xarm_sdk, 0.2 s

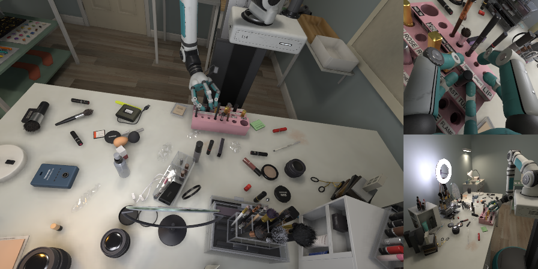R 394 -163 92, 77 45 -45, 29 -88 -38, 44, tips 0 -30 147, 29 -9 147, 17 24 146, -18 25 147, -29 -10 147. Base. Camera 980 -241 661, -60 8 -80, -6 99 14
arm.set_servo_cartesian([394.2, -163.4, 91.5, -139.6, -53.6, -16.1])
arm.set_gripper_position(239)
arm.move_thumb(0.0, -30.4, 146.7)
arm.move_index(28.8, -9.5, 146.8)
arm.move_middle(17.4, 24.2, 146.4)
arm.move_ring(-17.8, 24.5, 146.6)
arm.move_little(-28.9, -9.6, 146.6)
base.move(0.0, 0.0, 0.0)

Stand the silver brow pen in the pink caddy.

arm.set_servo_cartesian([388.5, -167.0, 99.6, -139.6, -53.6, -16.1])
arm.move_thumb(0.0, -29.7, 146.8)
arm.move_index(28.4, -9.6, 147.0)
arm.move_middle(16.9, 23.8, 146.3)
arm.move_ring(-18.1, 24.8, 146.7)
arm.move_little(-28.3, -9.9, 146.6)
base.move(0.0, 0.1, 0.0)
